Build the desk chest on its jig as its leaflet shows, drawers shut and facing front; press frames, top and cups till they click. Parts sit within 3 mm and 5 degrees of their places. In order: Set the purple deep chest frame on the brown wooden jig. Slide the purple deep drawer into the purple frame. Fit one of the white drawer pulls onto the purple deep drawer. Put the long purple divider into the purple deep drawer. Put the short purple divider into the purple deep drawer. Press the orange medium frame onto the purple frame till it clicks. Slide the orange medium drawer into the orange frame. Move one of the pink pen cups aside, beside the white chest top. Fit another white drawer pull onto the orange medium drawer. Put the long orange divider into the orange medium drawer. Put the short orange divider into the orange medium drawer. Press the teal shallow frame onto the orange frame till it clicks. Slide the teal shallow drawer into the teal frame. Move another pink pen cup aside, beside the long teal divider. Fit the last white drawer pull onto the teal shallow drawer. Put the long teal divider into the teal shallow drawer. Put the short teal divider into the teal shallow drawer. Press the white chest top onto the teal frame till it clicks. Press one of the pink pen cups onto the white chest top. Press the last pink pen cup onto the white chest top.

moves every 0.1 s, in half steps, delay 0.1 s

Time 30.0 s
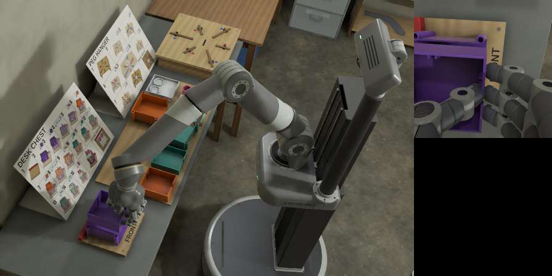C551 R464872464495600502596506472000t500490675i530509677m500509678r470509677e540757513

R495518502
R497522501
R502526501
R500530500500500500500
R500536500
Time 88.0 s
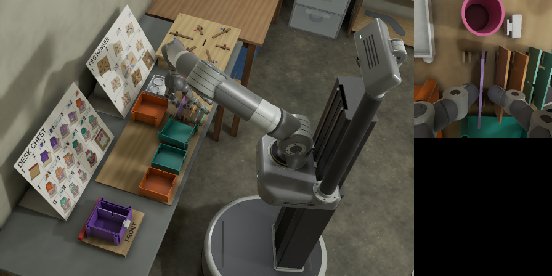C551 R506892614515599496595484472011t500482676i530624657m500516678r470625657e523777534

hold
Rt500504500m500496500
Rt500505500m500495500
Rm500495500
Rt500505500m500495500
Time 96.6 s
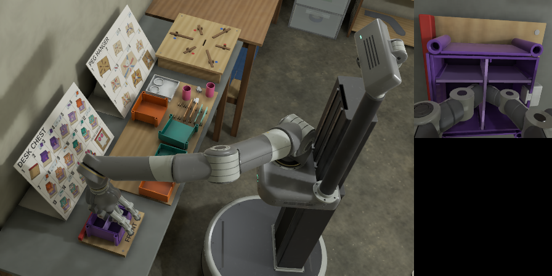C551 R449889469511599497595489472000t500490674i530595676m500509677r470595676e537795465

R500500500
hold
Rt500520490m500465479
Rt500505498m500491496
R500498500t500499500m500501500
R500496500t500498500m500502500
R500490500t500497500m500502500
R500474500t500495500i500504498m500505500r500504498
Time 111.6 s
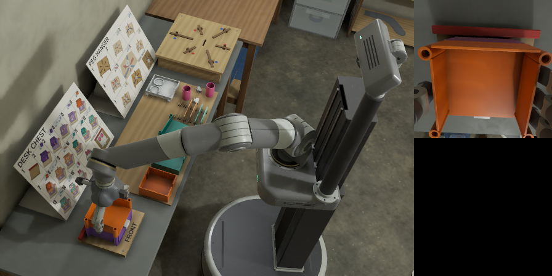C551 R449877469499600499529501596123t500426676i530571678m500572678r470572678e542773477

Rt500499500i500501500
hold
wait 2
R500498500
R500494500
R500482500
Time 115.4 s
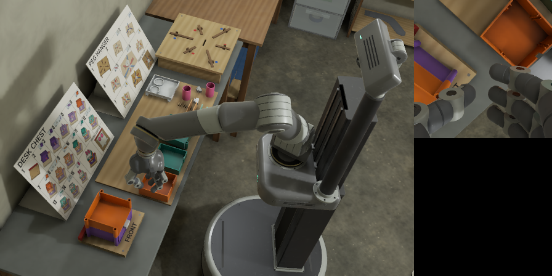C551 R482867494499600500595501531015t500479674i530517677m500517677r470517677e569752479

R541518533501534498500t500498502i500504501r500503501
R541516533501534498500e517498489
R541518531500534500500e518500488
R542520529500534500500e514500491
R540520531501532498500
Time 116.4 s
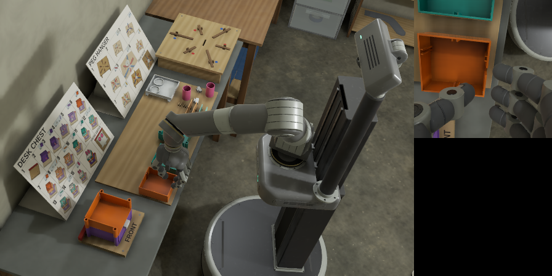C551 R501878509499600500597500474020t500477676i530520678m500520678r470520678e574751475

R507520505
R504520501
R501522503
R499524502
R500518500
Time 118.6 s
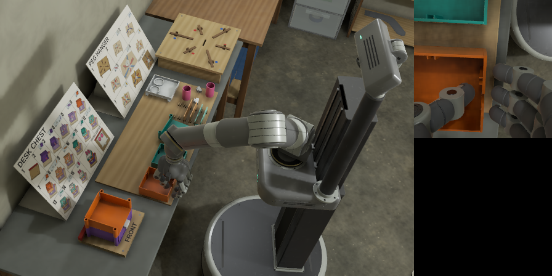C551 R502895510500600500596500471019t500478676i530520678m500520678r470520678e564759471

Rt500505500i500496500m500495500r500496500
Rt500505500i500496500m500495500r500496500
Rt500505500i500496500m500495500r500496500
Rt500505500i500496500m500495500r500496500
Rt500505500i500495500m500495500r500496500
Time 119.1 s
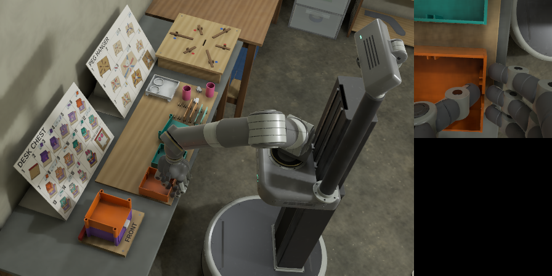C551 R502895510500600500596500471004t500485676i530514678m500512678r470513678e564759471

Rt500505500i500495500m500495500r500496500
Rt500505500i500495500m500499500r500496500
Rt500499500i500499500r500495500
Rt500513494i500494497m500492497r500494497
Rt500525486i500487494m500485494r500488494
Rt500535478i500482491m500480491r500483491
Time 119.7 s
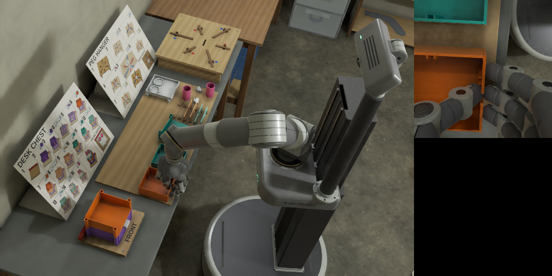C551 R502895510500600500596500471000t500489676i530509678m500509678r470509678e564759471

R500498500
R500486500i500482492m500481491r500483492
R500472500
R494452493
R487436484
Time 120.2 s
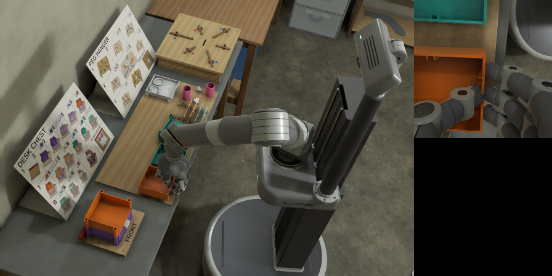C551 R502889509500600500596500471000t500490675i530509678m500509678r470509678e568757472

R475426471
R463424458501500503500
R455426446
R450430440
R447436438501500503500e506514479
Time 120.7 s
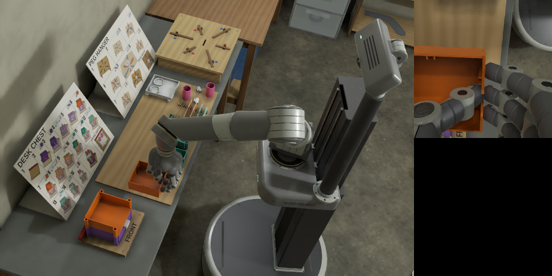C551 R491868497498600500596502471000t500490675i530509678m500509678r470509678e576754470

R446440436e502526468
R444442433501500503500
R443446433e486530471
R442448434499500502500e480536469
R443452433499500504500e476532478
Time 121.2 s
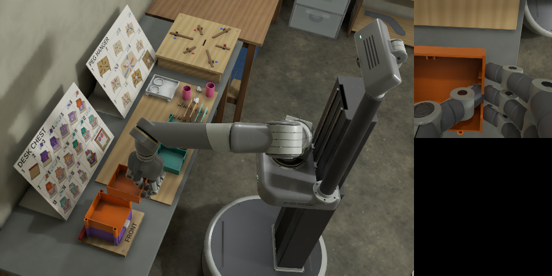C551 R476852478496600502596504471000t500490675i530508678m500509678r470509678e574762462

R446464436
R452478442499498504500
R464502460e478536481
R480524475499500502500e485542473
R492548488e492536476
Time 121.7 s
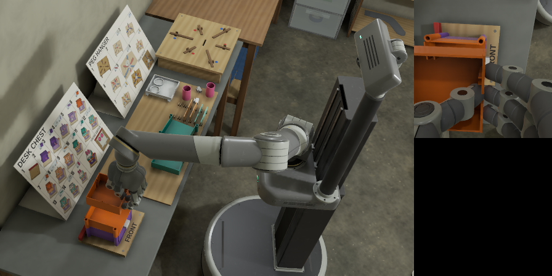C551 R464850465495600502596506472000t500490675i530508678m500509678r470509678e566772457

R496562499
R499556502499500502500
R499538502
R503518499
R502506501
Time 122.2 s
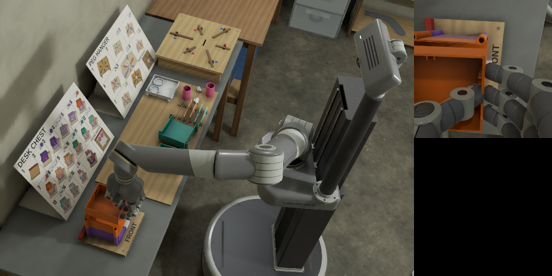C551 R464862464494600502596506472000t500490675i530508678m500509678r470509678e565777453

hold
hold
R498506499499502497500
R496514500500502496500
R496520500500502496500t500532480i500482491r500482491
R499522502
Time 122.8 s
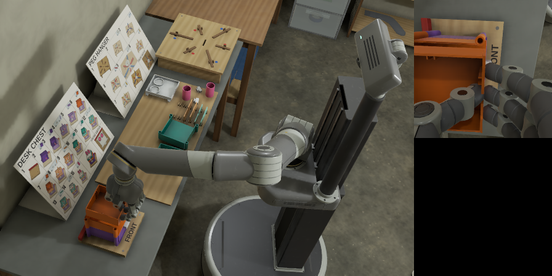C551 R463864464497600501596504471000t500490675i530508678m500509678r470509678e563779454

R500526500
R500534500
R500540500
R500538500
R497526503
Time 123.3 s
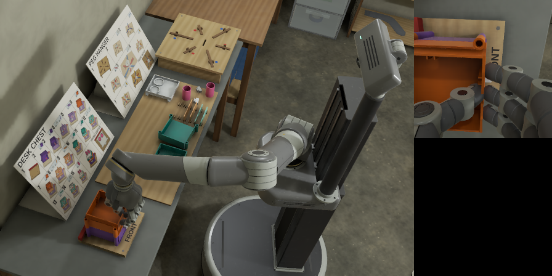C551 R463874464497600501595503470000t500490675i530508678m500509678r470509677e561784452

R495516502
hold
R499500502
hold
hold
Rt500517492i500491496m500490496r500491496
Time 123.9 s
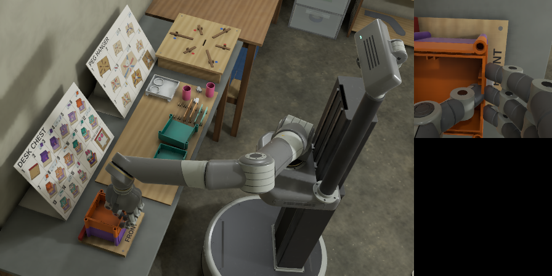C551 R463877464497600501595503470000t500490675i530509678m500509678r470510678e560785452

R499498502t500501500i500499500m500499500r500499500
Rt500499500i500501500m500501500r500501500
R499496502t500497500i500502500m500503500r500502500
R499488502t500497499i500503499m500503499r500503499
R500478500t500492499i500508499m500508499r500508499
R500462500t500491500i500511500m500509500r500510500
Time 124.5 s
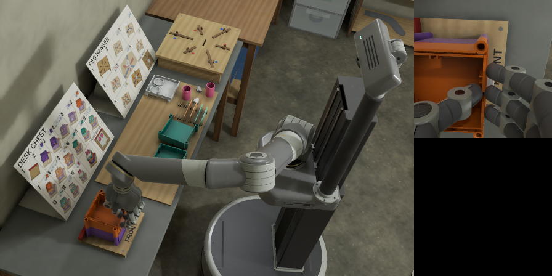C551 R463874465497600501595503470005t500485675i530513677m500514678r470514677e561783452

R500454500i500508501r500507501
R500458500i500503501r500503501
R501470498m500501500
R501486498t500499500r500499500
R500496500t500499500
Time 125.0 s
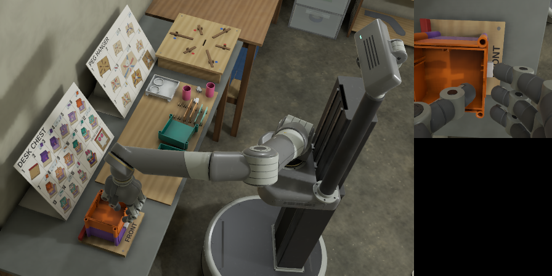C551 R463865464497600501595503470019t500478676i530520678m500520678r470521678e562779454

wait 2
Ri500501500m500501500r500501500
Rt500490504i500515504m500510503r500515504
Rt500467508i500544506m500533507r500547505
Rt500444504i500573496m500553503r500578494
Rt500445498i500575483m500557496r500583477
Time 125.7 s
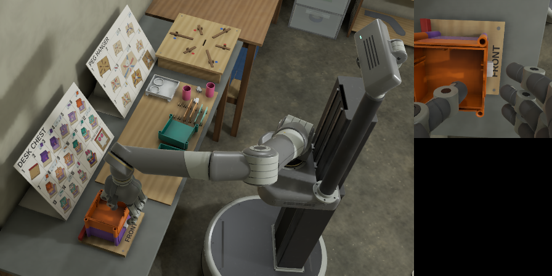C551 R463865465497600501595503470078t500450683i530563685m500551685r470566684e562779454

Rt500457492i500561472m500539493r500557475
Rt500475493
Ri500517487r500511491
Rt500495498i500505496
R500498500t500503499i500502499m500496500
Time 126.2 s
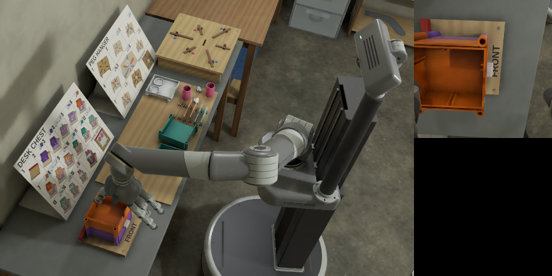C551 R463865465497600501595503470152t500407676i530624657m500590678r470624658e562779454

R500488500t500512500m500488500
R500476504m500488500
R504466517t500510499m500489499
R509462531t500508499m500489499
R516466553501502498500t500507500m500489500
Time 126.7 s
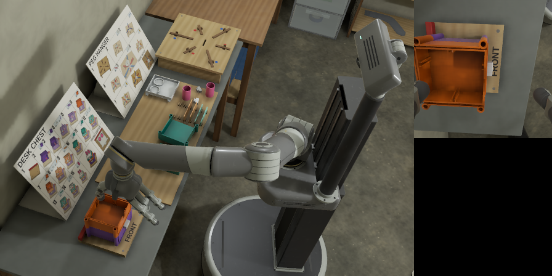C551 R464858468497600501595504470127t500422676i530624657m500572678r470625657e563775456

R521474573501504498500t500507500m500487500
R524486587t500507500m500487500
R527496596500504500500t500508499m500488500
R528504599501504498500t500508499m500488500
R528508599501504498500t500509499m500488500
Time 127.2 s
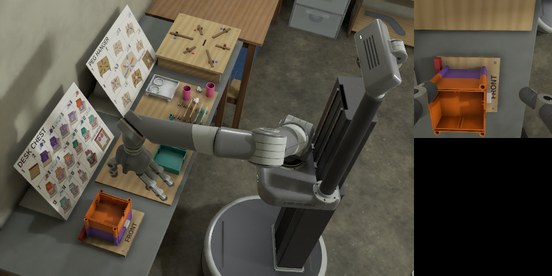C551 R470855492497600501594503467098t500433676i530624657m500554678r470625657e565766463

R528510599501504498500t500509500m500488500
R528510599501504498500t500510500m500488500
R528512599501504498500t500510500m500489500
R529512597500506500500t500510500m500495500
R528510599t500510500m500496500
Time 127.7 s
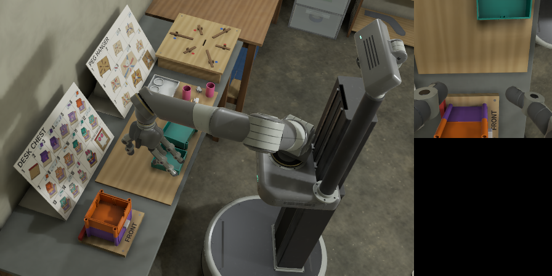C551 R478858520498600500593502463068t500446676i530624657m500537678r470625657e561761471

R528510599501504498500t500512500
R527512596501504498500t500512500
R527512596503504499500t500503500
R529510597502504501500t500508499i500497502m500485497r500497502
R528510599500504500500t500503500i500500499m500499500r500500499
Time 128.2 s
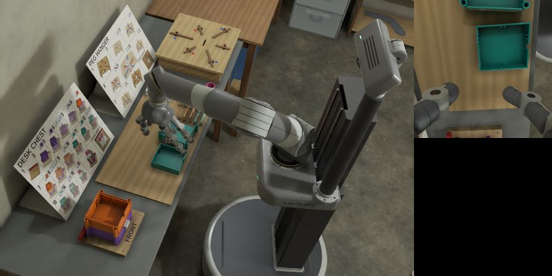C551 R486861547498600500592502460052t500458676i530623658m500532677r470624658e554758482

R528512599501504498500t500505500i500501499r500501499
R527510596501504498500
R527510596502504501500
R528510599502504501500
R528510599500504500500m500501500
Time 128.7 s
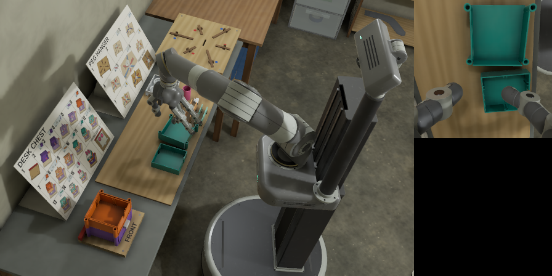C551 R494864575499600500590501457049t500462675i530625657m500534678r470625657e544758498

R528512599500504500500
R528512599502504501500
R527510596502504501500
R527508596500506500500
R529510597
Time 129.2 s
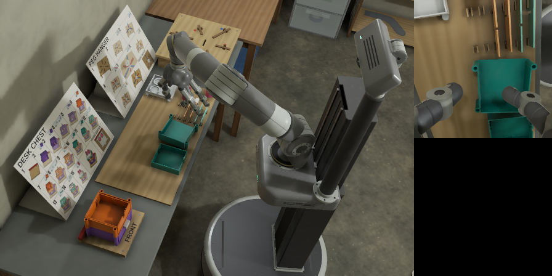C551 R501867602500600499588500453049t500462675i530625657m500535678r470625657e535762517

R528512599502504501500
R527514596502504501500
R526516592502504501500
R526518587502504501500
R521522568
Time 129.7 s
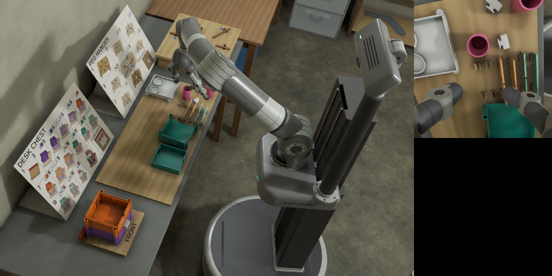C551 R509872629500600499587499450049t500462675i530625657m500535678r470625657e530769539

R513526548502502501500
R506530524
R503532508
R501530503
R500526500
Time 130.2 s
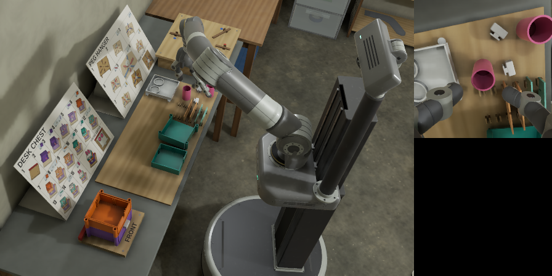C551 R511880636500600500586500449049t500462675i530625657m500535678r470625657e527774546

hold
R501504498
hold
R500500500
hold
R500508500500504500500
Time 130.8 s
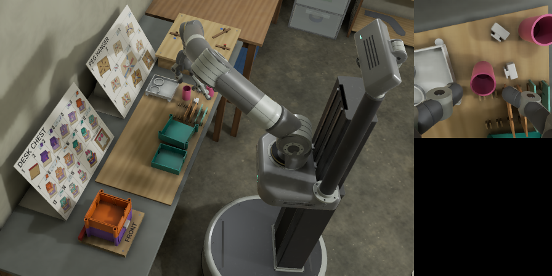C551 R511882636500600500586500449049t500462675i530625657m500535678r470625657e527775546

R500520500500506500500
R500532500
R500538500
R500534500
R500522500
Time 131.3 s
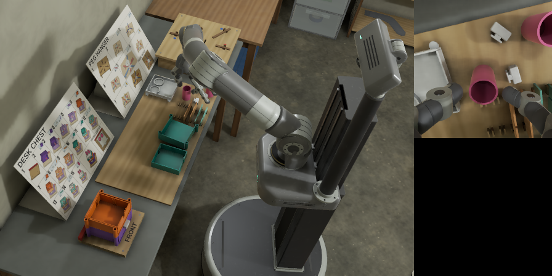C551 R511889636500600500585500447049t500462675i530625657m500535678r470625657e524779547

R500510500
hold
R500500500
hold
Rt500503500m500496500
Rt500504500m500495500
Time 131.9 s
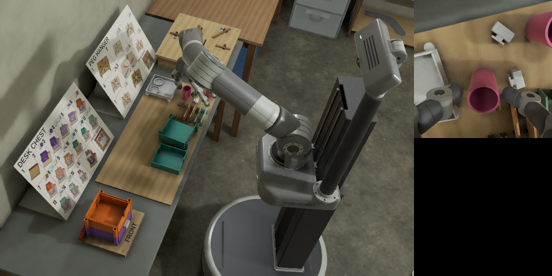C551 R511892636500600500585500447048t500463675i530625657m500534678r470625657e524780547

Rt500504500
Rt500504500m500496500
Rt500504500m500496500
Rt500504500m500496500
Rt500504500m500496500
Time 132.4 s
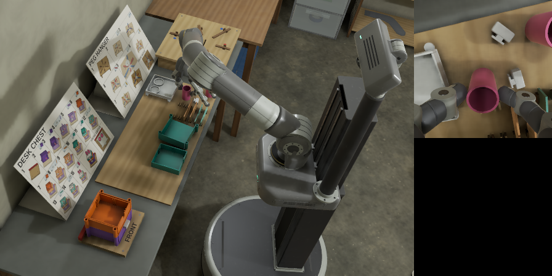C551 R511891636500600500585500447035t500469675i530625657m500527678r470625657e524780547

Rt500500501m500499500
Rt500503499i500498502m500494498r500498502
Rt500507498i500493506m500487496r500493506
Rt500511496i500493506m500483494r500493506
Ri500492506m500484495r500492506
Rt500511497i500492506m500484495r500492506
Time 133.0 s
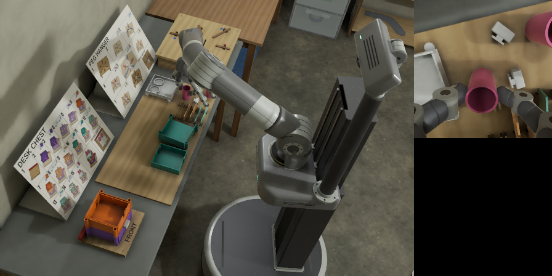C551 R511892636500600500585500447032t500470675i530619661m500525677r470620661e524780547

Ri500492506r500492506
Ri500492505m500483495r500492505
R500498500i500492505r500492505
R500486500i500492505r500492505
R498472499i500492505r500492505
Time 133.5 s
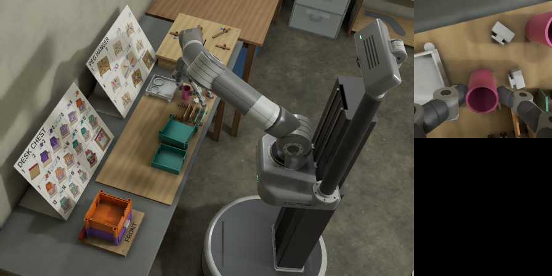C551 R511891636500600500585500447031t500471675i530606670m500525678r470607670e524779547

R492458493500496500500t500511497i500493504r500492504
R479450483500492500500
R457456466500486500500
R440470451498480499500i500498501r500496501
R425488439499476497500
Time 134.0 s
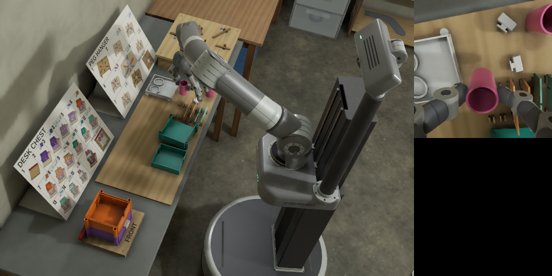C551 R504880630500600500589500454031t500471675i530599675m500525678r470597675e526773540

R420500435501472498500
R424510436500474500500
R435518447499478502500
R457526466499484502500
R477532482500492500500
